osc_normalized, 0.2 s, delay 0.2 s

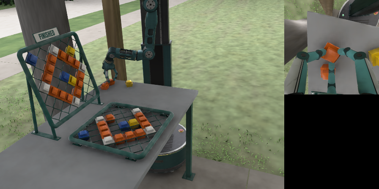R 105 -344 42, 0 0 -100, 56 83 0, 37, tips 0 -26 152, 24 14 152, -24 14 152. Base. Camera 1907 314 803, -88 -20 -43, -19 98 -7

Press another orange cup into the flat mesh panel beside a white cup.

[0.006, 0.004, 0.165, 0.000, 0.000, 0.000, 0.72, 0.000, 0.000, 0.000, 0.000, 0.000, 0.000, 0.000, 0.000, 0.000, 0.000, 0.000, 0.000]
